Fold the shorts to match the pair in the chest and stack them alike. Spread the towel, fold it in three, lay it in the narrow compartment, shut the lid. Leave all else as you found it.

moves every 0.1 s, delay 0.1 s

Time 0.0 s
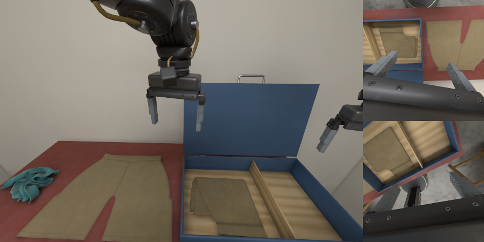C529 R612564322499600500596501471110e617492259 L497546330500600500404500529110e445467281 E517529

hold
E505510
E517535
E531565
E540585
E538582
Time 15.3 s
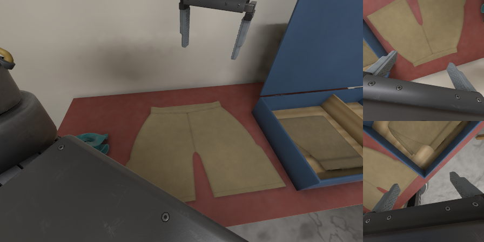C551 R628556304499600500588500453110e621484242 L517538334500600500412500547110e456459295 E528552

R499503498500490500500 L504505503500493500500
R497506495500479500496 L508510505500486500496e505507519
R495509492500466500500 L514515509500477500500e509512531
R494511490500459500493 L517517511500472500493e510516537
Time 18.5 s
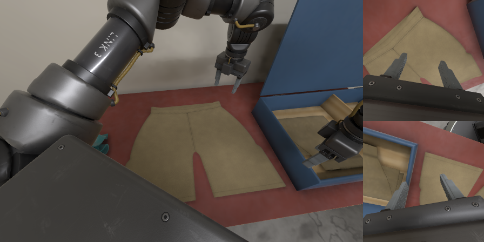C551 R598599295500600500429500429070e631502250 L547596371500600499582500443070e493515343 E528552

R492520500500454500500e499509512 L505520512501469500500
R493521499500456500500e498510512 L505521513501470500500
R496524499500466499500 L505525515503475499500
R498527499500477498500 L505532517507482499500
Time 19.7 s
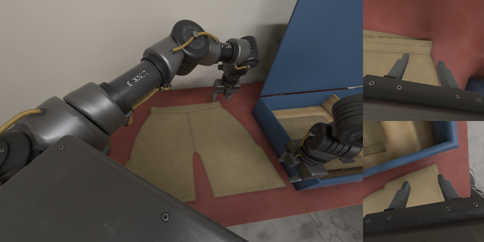C551 R596629294509600501509500400061e630523266 L553630390497597524600500509062e504544342 E528552

R501510500 L502512506504496500497
L501504502502498500497
L499500500501499500497
L499499500500500500500
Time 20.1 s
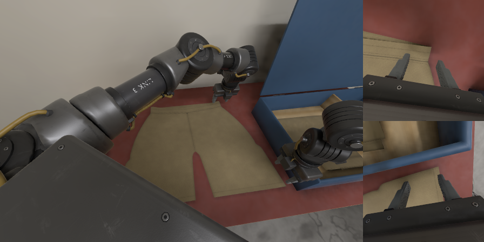C551 R596631295510599501513500401061e629525268 L553633391496596528599500514059e506547341 E528552

hold
hold
L500500500
hold
hold
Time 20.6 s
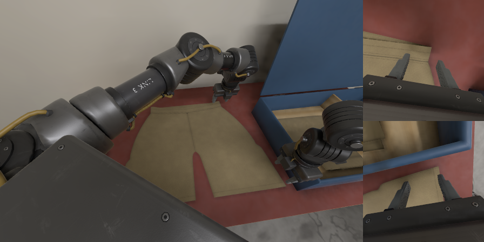C551 R596631294510599501513500401061e629525268 L553633391496596527599500513059e506547341 E528552

R500503500 L500503500
R500507500 L499505501
R500511499 L499508501
R500513500e502517503 L499510502
R500514500500500499500e503520503 L499511502
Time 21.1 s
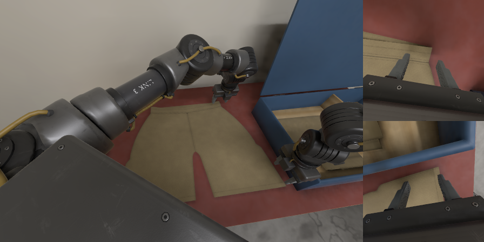C551 R596634294510599501513500401061e630528268 L553635392496596527599500513059e506549341 E528552

R500515500e504522502 L499511502
R500513499 L499509502
R500509500 L499507502
L499503501
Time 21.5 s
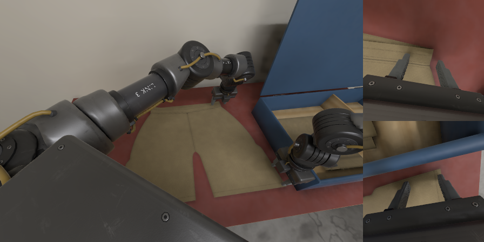C551 R596639294511599501513500401061e631535269 L552639392496596527599500513059e507553340 E528552

hold
R500500500
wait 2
R500501500 L500501500
L500502501
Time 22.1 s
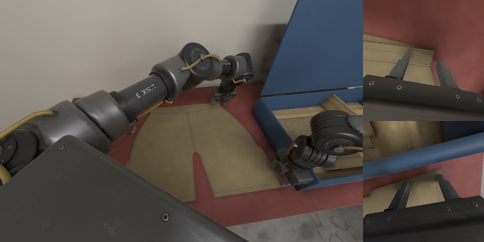C551 R596640294511599501513500401061e631535269 L552640393496596527599500513059e507553340 E528552

R500502500 L500503501
R500503500 L500503501
R500504500 L500503500
R500503499 L500503501
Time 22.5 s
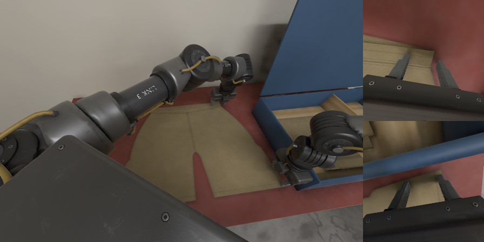C551 R596641294511599501513500401061e631536269 L552641393496596527599500513059e508554340 E528552

R500503499 L499503501
L499503501
R500503500 L500503501
R500503500500500500497 L500503501
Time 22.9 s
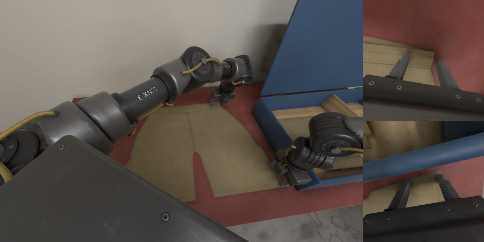C551 R596642294511599501513500401061e631537269 L552642393496596527599500513059e508555339 E528552

R500503500 L500503501
R500502500 L499503501
R500502501
hold
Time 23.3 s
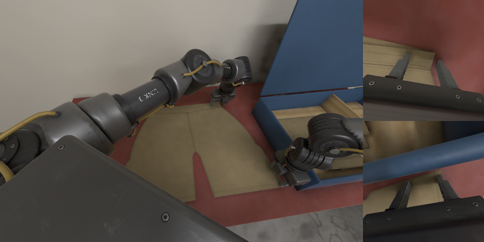C551 R596643294511599501513500401058e631538270 L552643394496596527599500513059e509556339 E528552

hold
R500501500500500500503 L500503501
R500502500
hold
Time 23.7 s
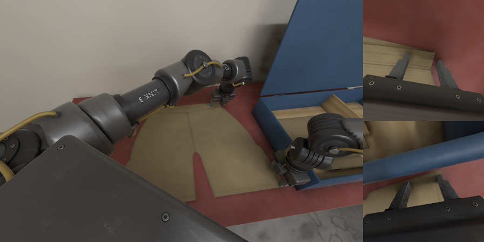C551 R596643295511599501513500401061e631538270 L552643394496596527599500513059e509557339 E528552

R501502501500500500497
R501502500500500500492 L500503501500500500495
hold
R500503500
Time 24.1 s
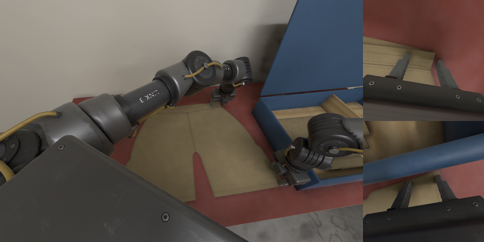C551 R596643295511599501513500401053e631538270 L552643394496596527599501513059e509557338 E528552

L500504501
hold
L500503501
R500502500500500500495 L501503501500500499494
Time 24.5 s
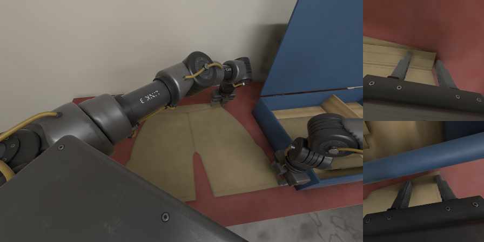C551 R596643295511599501513500401053e631538270 L552643394496596527599501513054e510557338 E528552

hold
R500503501
L501504501
R501503501500500500493 L501504501500500499493
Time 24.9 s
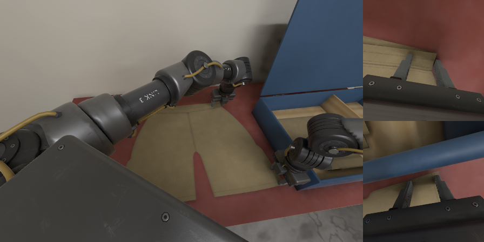C551 R596643295511599501513499401048e631538270 L552643394496596527599501514048e509557339 E528552

hold
R501503500500500500494 L502503501500500499494
hold
R501503500500500500494 L501504501500500500494
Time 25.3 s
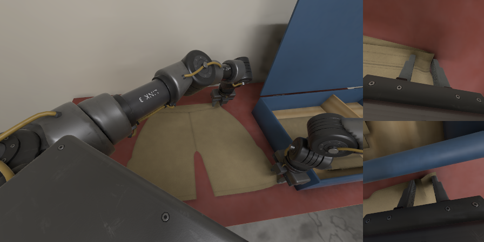C551 R596643295511599501514500401036e631538270 L552643394496596527599500514036e509557339 E528552

L501504501
R501502500500500500493 L501504501500500500493
hold
R501503500500500500494 L501503501500500499494
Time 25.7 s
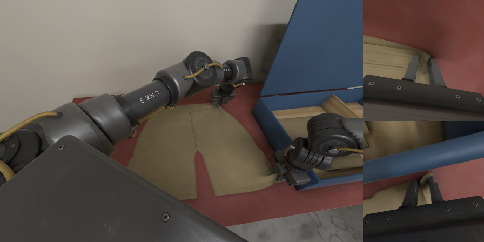C551 R596643295511599501514500401023e631538270 L552643394495596527599501514024e510557338 E528552

hold
R501503500500500500493 L501504501500500499493
hold
R501503500500501500496 L501504501500500500496
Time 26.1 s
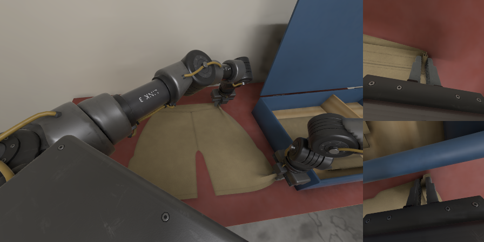C551 R596643295511599502514500401012e631538270 L552643394496596528599500514012e509557339 E528552

hold
R501503500500500500495 L500503501
hold
hold
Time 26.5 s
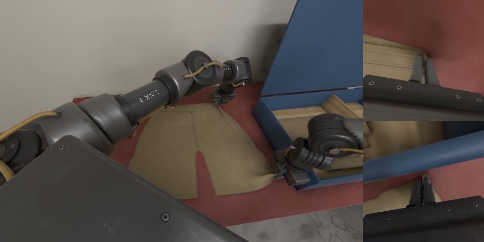C551 R596643295510599502514501401004e631538270 L552643394496596527599500513008e509557339 E528552

L500504501
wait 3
R502504499 L500503501
hold
R501503499
L500504502
hold
hold
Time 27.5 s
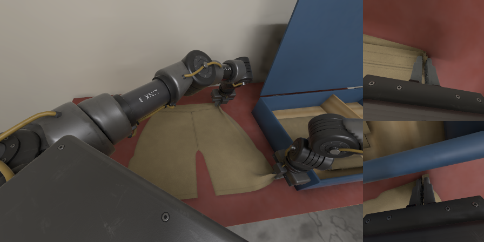C551 R596643295510599502514501401004e631538270 L552643394496596527599500513008e509557339 E528552

L500503501
hold
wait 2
L500504502
hold
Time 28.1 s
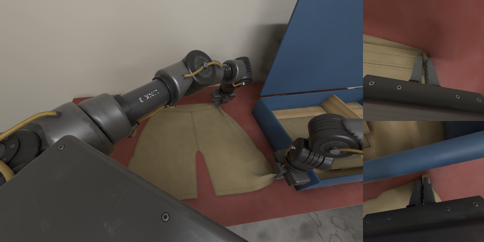C551 R596643295510599502514501401004e631538270 L552643394496596527599500513008e509557339 E528552

L500503501
hold
R501504499
hold
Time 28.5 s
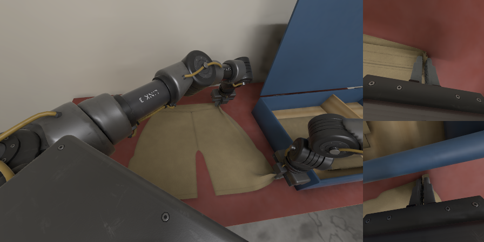C551 R596643295511599502514501401004e631538270 L552643394496596527599500513008e509557339 E528552

R501503499 L500504502
hold
L500503501
hold
hold
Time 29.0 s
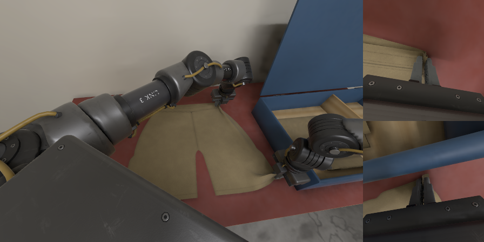C551 R596643295510599502514501401004e631538270 L552643394496596527599500513008e509557339 E528552

L500504502
hold
L500503501
hold
